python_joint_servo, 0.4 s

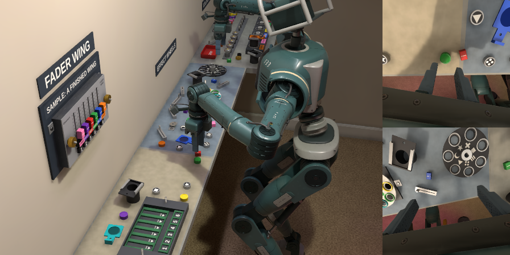R joints 122 73 -100 115 -73 105 -136, 369 -337 1018, 0 0 -100, -2 -100 0, 110. L joints 113 88 -103 129 -82 97 -153, 317 356 932, 0 -1 -100, -25 -97 1, 32. Torso joints 314. Base. Camera 6 1742 1885, 20 -83 -53, -97 -23 0
right.servo_j([2.123, 1.277, -1.741, 1.999, -1.270, 1.826, -2.372])
right.gripper.move(0.110)
left.servo_j([1.978, 1.533, -1.794, 2.244, -1.439, 1.699, -2.672])
left.gripper.move(0.032)
torso.move(0.314)
base.move(0.000, 0.000, 0.000)

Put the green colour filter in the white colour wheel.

left.servo_j([1.933, 1.541, -1.801, 2.249, -1.480, 1.658, -2.935])
